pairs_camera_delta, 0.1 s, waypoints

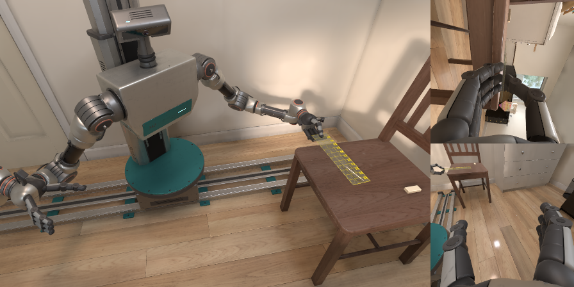R -445 184 739, 94 35 5, -17 57 -80, 126, tips 0 -75 145, 23 74 147, 0 74 147, -23 74 147. L 495 -33 1174, 24 68 -69, -1 -71 -70, 0, tips 0 10 144, 23 -5 146, 0 -5 146, -23 -5 146. Base. Camera 1221, -3 -76 -65

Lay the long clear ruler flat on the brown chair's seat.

R: position x=+0 y=+0 z=+0 | L: position x=-5 y=-25 z=-31 rotation rx=-5.2 ry=-0.4 rz=-2.3 thumb thumb_x=+0 thumb_y=-23 thumb_z=-13 index index_x=+0 index_y=+14 index_z=-7 middle middle_x=+0 middle_y=+14 middle_z=-7 ring ring_x=+0 ring_y=+14 ring_z=-7 | base forward=+0 left=+0 turn_left=+0.0
